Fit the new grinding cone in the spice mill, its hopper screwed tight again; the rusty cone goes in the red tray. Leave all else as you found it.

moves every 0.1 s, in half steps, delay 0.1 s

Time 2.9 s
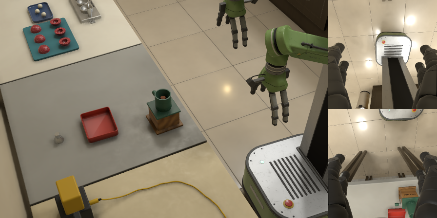C545 R551743586500600500532500405126t518426647i518574647m482574647r482426647e619708610 L573754503500600500468500595126t518574647i518426647m482426647r482574647e647711514

hold
B501498502
B505492509
R501500502 L501500502 B511484518
B516477527
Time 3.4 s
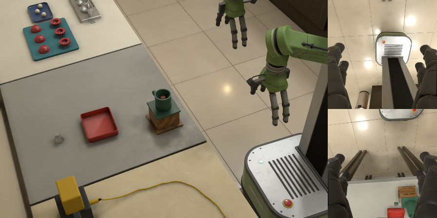C545 R549743586500600500534501406126t518426647i518574647m482574647r482426647e615708612 L573754503500600500466500594126t518574647i518426647m482426647r482574647e645711517

L492500506 B521470535
B526463543
B531457550
B534453555
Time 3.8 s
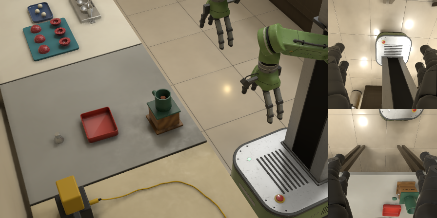C545 R531743585500600500546500411126t518426647i518574647m482574647r482426647e594708618 L565754506500600500454500589126t518574647i518426647m482426647r482574647e636711527

B537450560
B539447563
B540445566
B541444567
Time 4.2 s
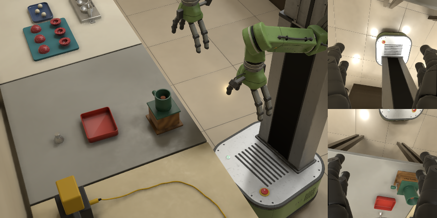C545 R506743578500600500561500421126t518426647i518574647m482574647r482426647e562708623 L554754507500600500438500579126t518574647i518426647m482426647r482574647e620711542

B541444566
B541445565
B539448562
B536451558
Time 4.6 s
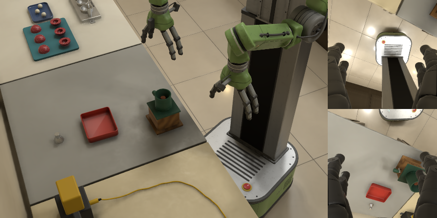C545 R482743567500600500576500435126t518426647i518574647m482574647r482426647e528708621 L542754507500600500424500565126t518574647i518426647m482426647r482574647e601711553

R504498496 B532455553
B528461547
B524466540
B519472532
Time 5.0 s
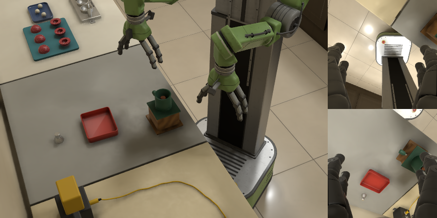C545 R465743555500600500584500446126t518426647i518574647m482574647r482426647e504708616 L534754504500600500416500554126t518574647i518426647m482426647r482574647e585711559

B514480524
B509488515
hold
hold
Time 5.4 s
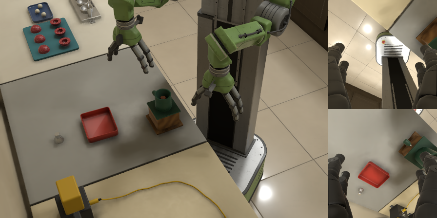C545 R460743550500600500587500450126t518426647i518574647m482574647r482426647e496708613 L532754503500600500413500550126t518574647i518426647m482426647r482574647e580711560

hold
hold
hold
hold
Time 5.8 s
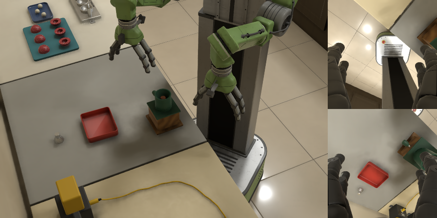C545 R462743550500600500587500450126t518426647i518574647m482574647r482426647e496708613 L533754503500600500413500550126t518574647i518426647m482426647r482574647e580711560

R504504494500512500500t500503500i500498500m500498500r500502500 L491504509494504505500t500497500i500503500m500503500r500497500
R514504488500524500500t500508500i500492500m500492500r500508500 L489510519488508512500t500492500i500509500m500509500r500491500
R522504485500532500500t500512500i500488500m500488500r500512500 L486516527483510520500t500488500i500512500m500512500r500488500
R525504483500536500500t500510500i500489500m500489500r500511500 L485518532480512523500t500495501i500506502m500506502r500494502
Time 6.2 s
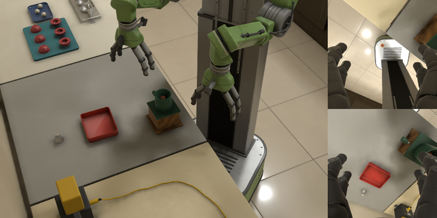C545 R463744548500600500578500438115t518434647i518566647m482566647r482434647e495709612 L530756506492599493416497554115t518566647i518435647m482435647r482565647e585716565

R524506481500538500500t500508500i500489500m500489500r500511500 L482518536478514524500t500484503i500524504m500524504r500476504
R523506480500538500500t500506500i500489500m500489500r500511500 L481518534478514524500t500501499i500502499m500502499r500498499
R522506480498536501500t500505500i500489500m500489500r500511500 L478520533478514524500t500502499i500498498m500498498r500502498
R522508480497536499500t500505500i500489500m500489500r500511500 L478520533478514524500t500504498i500491497m500491497r500509497
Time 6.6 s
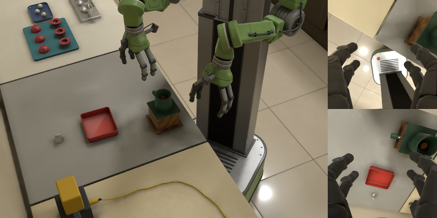C545 R468745544499600501558501419092t518444647i518552647m482552647r482448647e494711610 L525760513473594479423493563102t518561647i518443648m482443648r482557648e598721574

R522506480499538498500t500507500i500489500m500489500r500511500 L480520532478514524500t500486501i500520500m500520500r500480500
R522506480500538500500t500508500i500491500m500491500r500509500 L480520532477514525500t500498500i500500499m500500499r500500499
R523506480500538500500t500509500i500496500m500496500r500504500 L480520532477514525500t500503499i500495499m500495499r500505499
R523506480499538498500t500509500i500497500m500497500r500503500 L480520532478514524500
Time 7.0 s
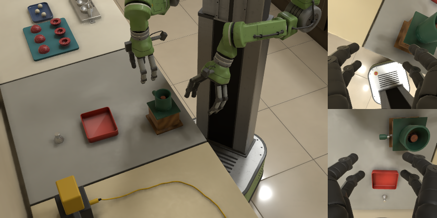C545 R473747539500600500533501406073t518453647i518542647m482542647r482458647e493712608 L520764519455583467431491572097t518558647i518445647m482445647r482555647e614720578

R522506480499536498500t500501500i500494499m500494499r500506499 L480520532478514524500t500503499
R522508480500536500500t500512498i500475495m500475495r500525495 L478520531477514525500
R522508480500538500500t500503500i500500499m500500499r500500499 L478522531477514525500
R521506479498538501500t500502500i500506501m500507501r500494501 L479522530477514525500
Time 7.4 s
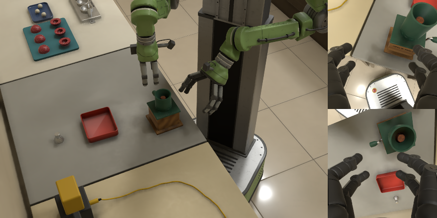C545 R478749535500600501505501400048t518463646i518527645m482527645r482473645e492714605 L515768526438568460440492580106t518561646i518439647m482439647r482561647e628718570

R521506479498538501500i500513502m500513502r500487502 L480522532478514524500
R520506481499538498500 L478520533478516524500
R520506481499536498500 L476522532478516524500
R520506481500536500500 L478520531479514526500
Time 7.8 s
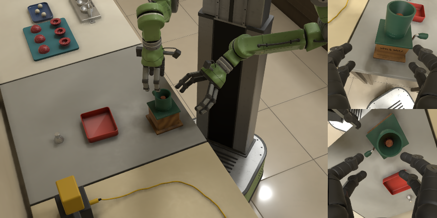C545 R482750530500600500478500403063t518460647i518540647m482540647r482460647e492715601 L510773532423549459451497587106t518561646i518439647m482439647r482561647e632719553

R519506484500534500500 L480516528482512522500
R515504486499528498500 L484512521486508516500
R510502493499516498500 L490506512492504511500
hold
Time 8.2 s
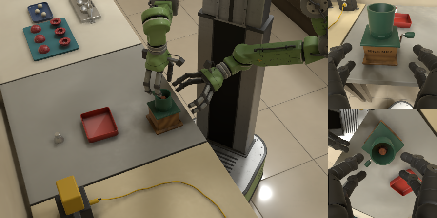C545 R486751527500600500458501409063t518460647i518540647m482540647r482460647e492716598 L507775537415535460457500590106t518561646i518439647m482439647r482561647e628723543

L499498503
hold
hold
R502510499500508500500 L495508494
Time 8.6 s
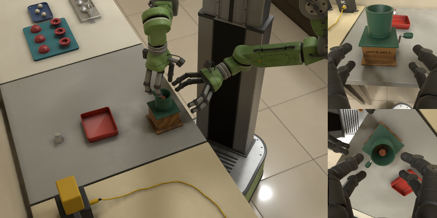C545 R486751527500600500458500409063t518460647i518540647m482540647r482460647e492716598 L507775537415534460457500590106t518561646i518439647m482439647r482561647e627723543

R507520496500516500500 L487520487499502498500
R509530496500522500500e501516502 L474530479
R507536496498528501500e502520504 L468532476500502500500e489514546
R503540501498532501500e500526504 L467528478e468520561
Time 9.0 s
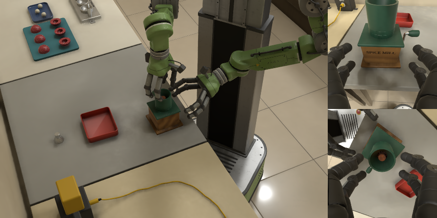C545 R488757526500600500444500417063t518460647i518540647m482540647r482460647e492720598 L502781533415534460458501591106t518561646i518439647m482439647r482561647e625726555

R500538500498532501500 L466520481e466518548
R500534500500528500500 L471514486e469516529
R500524500500522500500 L476510492e476512514
R500512500 L487506495e486506507
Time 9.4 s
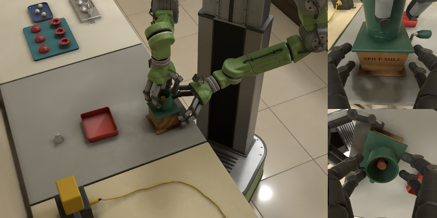C545 R488764526500600500428500430063t518460647i518540647m482540647r482460647e492726599 L495784529414534461459500591106t518561646i518439647m482439647r482561647e618730561

R501504502 Le496502502
hold
hold
hold
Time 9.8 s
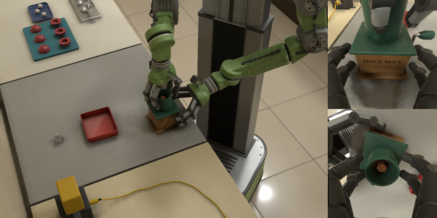C545 R488765526500600500428500431063t518460647i518540647m482540647r482460647e492726599 L495784529415534461459500591106t518561646i518439647m482439647r482561647e618730562

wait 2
L501500502
hold
L501498502500502500500
hold
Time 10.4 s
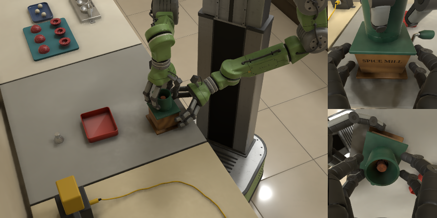C545 R488765526500600500428500431063t518460647i518540647m482540647r482460647e492726599 L495784529414534461459500591106t518561646i518439647m482439647r482561647e618730562

L501500502500500500500
Rt500505500i500495500m500495500r500505500 Lt500494500i500505500m500505500r500495500
hold
Rt500505500i500495500m500495500r500505500 Lt500495500i500505500m500505500r500495500
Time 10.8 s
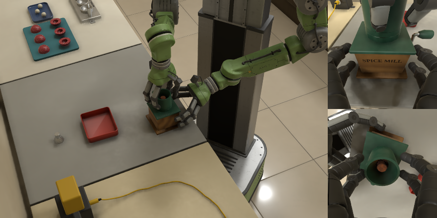C545 R488765526500600500428500431057t518464647i518537647m482537647r482463647e492726599 L495784529414534461459500591098t518557646i518442647m482442647r482558647e618730562

Rt500505500i500495500m500495500r500505500 Li500505500m500505500r500495500
Rt500505500i500495500m500495500r500505500 Li500505500m500505500r500495500
Rt500505500i500495500m500495500r500505500 Lt500499500i500505500m500505500r500495500
Rt500506500i500495500m500495500r500505500 Lt500497500i500505500m500505500r500495500
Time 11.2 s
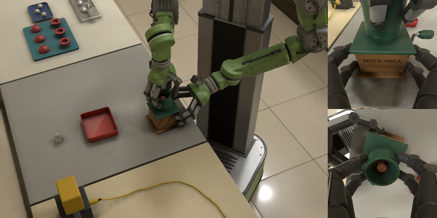C545 R488765526500600500428500431046t518469647i518532647m482532647r482468647e492726599 L495784529414534461459500591091t518555646i518448647m482448647r482552647e618730562

Rt500506500i500495500m500495500r500505500 Lt500496500i500505500m500505500r500495500
Rt500501500i500495500m500495500r500505500 Lt500496500i500505500m500505500r500495500
Rt500507498i500491498m500491498r500509498 Lt500496500i500501500m500505500r500495500
R498500501t500522492i500471489m500471489r500529489 Lt500496500m500500501r500499500
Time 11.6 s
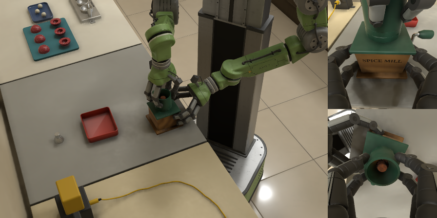C545 R488765526500600500428500431041t518472647i518528647m482528647r482471647e492726599 L495784529414534461459500591083t518550646i518451647m482451646r482549646e618730562

Rt500529488i500462483m500462483r500539483 Lt500501500i500501500m500501500
Lt500486500i500523498m500523498r500477498
Rt499530487i500459480m500460480r500541480 Lt500471496i500544490m500545489r500456490
Rt499533484i500455476m500456476r500545476 Lt500459490i500558480m500558479r500442480
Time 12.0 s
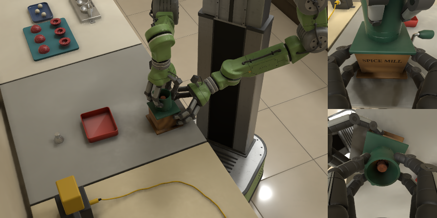C545 R488765526500600500428500431036t519474646i518527646m482526646r482473646e492726599 L495784529414534461459500591078t518547646i518453646m482453646r482547646e618730562

Rt499536482i500452472m500452472r500549472 Lt500461491m500557480
hold
Rr500548472
R500498500500484500500
R498498501500458500500
R498498501500428500500
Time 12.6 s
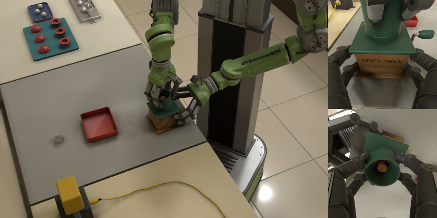C545 R488765526500600500433500425036t519475646i518527646m482526646r482473646e492726599 L495784529415534461459501591077t518546646i518453646m482453646r482546646e618730561

R499498503500406500500
R499498503500394500500
R498498501500390500500e501478506
R498498501500390500500
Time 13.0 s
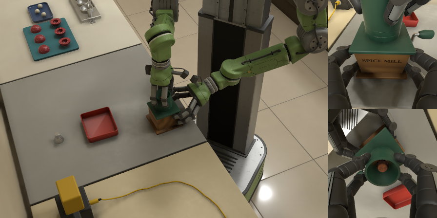C545 R488765526500600500496500400036t519475646i518527646m482526646r482473646e492722600 L495784529415534461459501591077t518546646i518453646m482453646r482546646e618730562

R498498501500390500500
R500498500500390500500
R500496500500392500500
R498496501500392500500e501474506 Le501502502
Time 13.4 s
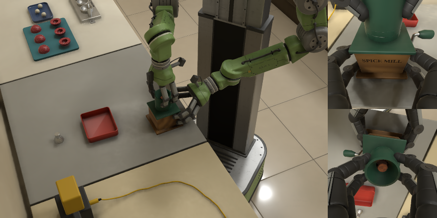C545 R488765526500600500570500429036t519475646i518527646m482526646r482473646e492719601 L495784529414534461459501591077t518546646i518453646m482453646r482546646e618730562

R498496501500392500500
R500496500499392503500
R500496500499392503500 L501498502
R500496500500392500500
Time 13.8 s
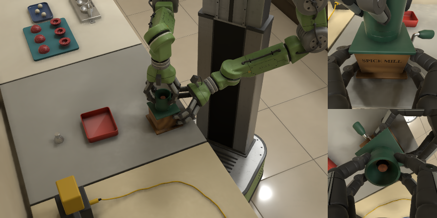C545 R488765526500600500600500501036t519475646i518527646m482526646r482474646e492714602 L495784529414534461459500591077t518546646i518453646m482453646r482546646e618730562

R498496501500392500500e500496500
R501498502500392500500
R501496502499392503500e500498500
R501496502499390503500
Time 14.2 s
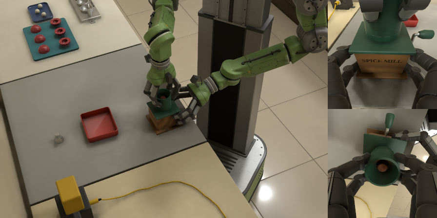C545 R488765526500600500569500573036t519475646i518527646m482526646r482474646e492713602 L495784529414534461459501591077t518546646i518453646m482453646r482546646e618730562

R501496502500392500500e500502500
R499496503500392500500
R498496501498392501500e500506500 Le501498502
R501498502498390501500
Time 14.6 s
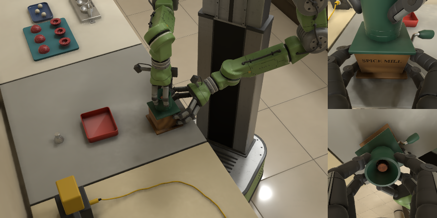C545 R488765526500600500495500600036t519475646i518527646m482526646r482473646e492713602 L495784529414534461459501591077t518546646i518453646m482453646r482546646e618730562

R501498502500392500500e500500500
R501498502500392500500e499502498
R499496503498392501500
R499498503498400501500e501500502 Le501498502
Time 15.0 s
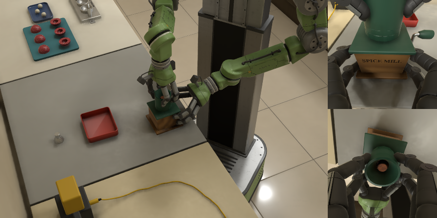C545 R488765526500600500425500566036t519475646i518527646m482526646r482473646e492713602 L495784529414534461459501591077t518546646i518453646m482453646r482546646e618730562

R501498502500414500500
R500498500500440500500
R498498501500472500500
Rt499532485i501454474m501455475r501545475
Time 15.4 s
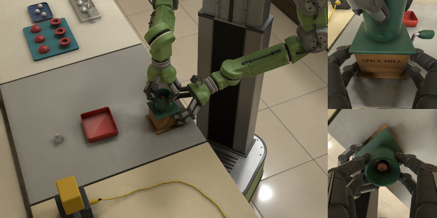C545 R488765526500600500402500517036t519475646i518527646m482526646r482473646e492712602 L495784529414534461459501591077t518546646i518453646m482453646r482546646e618730562

Rt499529488i501458479m501459480r501541480
R501498502t499530487i501457478m501458479r501542479
Rt499516495i501476492m501477492r501523492
R500498500498498501500t500501500i500499500m500499500r500501500
Rt500499500i500501500m500501500r500499500
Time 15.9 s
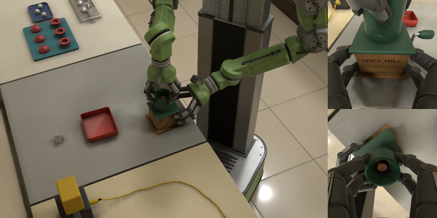C545 R488765526500600500401500516037t519474646i518527646m482527646r482473646e492712602 L495784529414534461459501591077t518546646i518453646m482453646r482546646e618730562

Rt500499500i500501500m500501500r500499500
Rt500499500i500501500m500501500r500499500
Rt500498500i500502500m500502500r500499500
R499500503500516500500t500494500i500506500m500506500r500495500
R499500503500542500500t499494500i500505500m500506500r500495500
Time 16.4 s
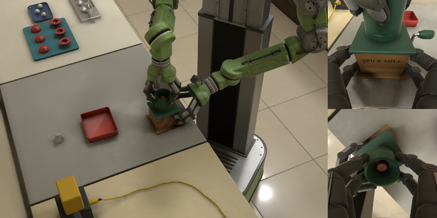C545 R488764526500600499401500517044t519470646i518530647m482530646r482469646e492712602 L495784529414534461459501591077t518546646i518453646m482453646r482546646e618730562

R501500502500570500500t499496500m500504500
R500498500500592500500
R500498500500604500500r500500501
R501500502499608498500
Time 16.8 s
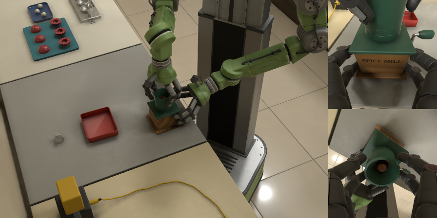C545 R487764526499600500426500567053t518465646i518534646m482535646r482465646e492716602 L495784529414534461459501591077t518546646i518453646m482453646r482546646e618730562

R501500502499608498500r500501500
R500500500500608500500
R500500500500608500500
R501500502500608500500
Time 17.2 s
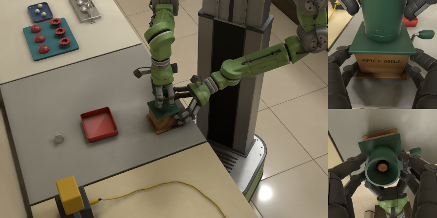C545 R488765526500600500497500600053t518465646i518534646m482535646r482466647e492720601 L495784529414534461459501591077t518546646i518453646m482453646r482546646e618730562

R501498502500608500500
R501498502500608500500
R499500503500608500500
R498500501500608500500e500508496
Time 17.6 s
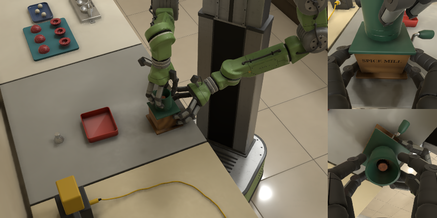C545 R488764526499600499570501571053t518465646i518534646m482535646r482466647e492724600 L495784529414534461459501591077t518546646i518453646m482453646r482546646e618730562

R500500500499608498500
R501500502499608498500e500498500
R501500502500608500500
R501498502500608500500e499498498
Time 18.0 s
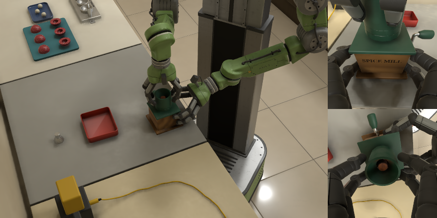C545 R488764526500600500600500499053t518465646i518534646m482535646r482466647e492725600 L495784529414534461459501591077t518546646i518453646m482453646r482546646e618730562

R501500502499608498500e500498500
R499500503499608498500e500496500
R501500502500608500500
R500498500500610500500e501502497
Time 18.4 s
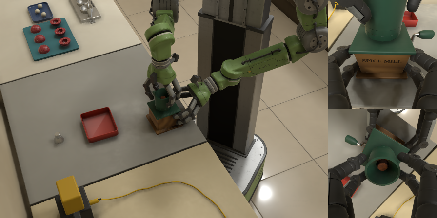C545 R488765526500600500569500427053t518465646i518534646m482535646r482466647e492725599 L495784529414534461459501591077t518546646i518453646m482453646r482546646e618729562

R500498500500608500500e500496500 Le501504502
R499500503500608500500e501496502
R499500503500608500500
R500498500499608498500e499508498
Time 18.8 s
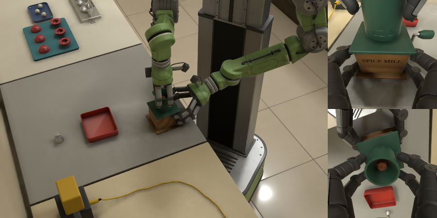C545 R488765526500600500495500400053t518465646i518534646m482535646r482466647e492725599 L495784529414534461459501591077t518546646i518453646m482453646r482546646e618730562

R500500500497600499500
R501500502500586500500
R501498502500558500500
R500498500500526500500
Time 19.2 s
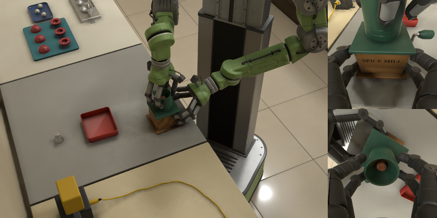C545 R488764526500600500433500426053t518465646i518534646m482535646r482466647e492727598 L495784529414534461459501591077t518546646i518453646m482453646r482546646e618730562

hold
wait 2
R499500503500500500500
hold
R500500504
